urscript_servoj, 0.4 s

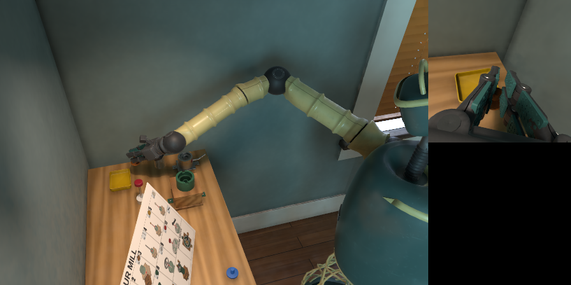R joints 110 17 59 81 49 45 87, 1039 25 133, 84 8 -53, 10 -100 0, 13. Torso joints 547. Base. Camera 294 883 1099, 31 -71 -64, -92 -40 0
servoj([1.9118, 0.3031, 1.0355, 1.4193, 0.8562, 0.7906, 1.5199])
rq_move(226)
set_torso([0.547])
set_base([0.000, 0.000, 0.0000])

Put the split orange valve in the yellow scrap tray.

servoj([1.8261, 0.2074, 1.0263, 1.2049, 0.9316, 0.5663, 1.3346])
rq_move(255)
set_base([0.000, 0.000, -0.0002])
